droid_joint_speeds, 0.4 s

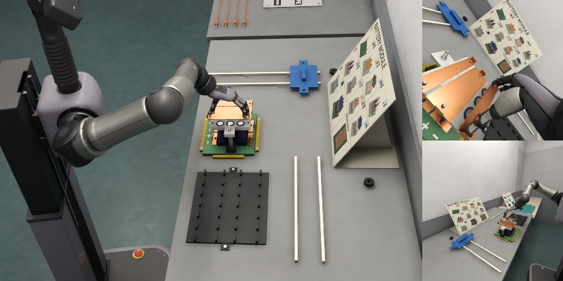R joints 119 14 68 107 -107 -73 102, 480 75 137, 2 -1 -100, 100 -9 2, 81, tips 15 -16 101, 17 88 104, 3 97 104, -11 89 102. Torso joints 759. Base. Camera 436 -1301 1263, -1 74 -67, 99 -7 -9

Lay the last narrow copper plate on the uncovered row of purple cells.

[-0.03, -0.01, 0.01, -0.01, -0.02, -0.01, 0.01, 0.00, 0.000, 0.000, 0.000, 0.000, 0.000, 0.000, 0.000, 0.000, 0.000, 0.000, 0.000, 0.000, 0.001, 0.000, 0.000, 0.000]
